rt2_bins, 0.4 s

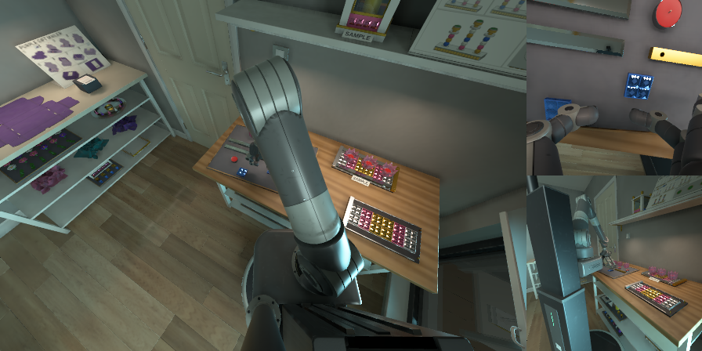R 535 163 68, -2 -5 -100, -28 -96 5, 42, tips 0 -34 158, 30 122 160, 0 31 160, -30 125 157. Camera 9 157 824, 53 0 -85, 1 -100 0

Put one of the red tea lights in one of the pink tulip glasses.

0 162 195 128 127 129 133 186 128 128 128 128 128 128 128 128 128 128 128 128
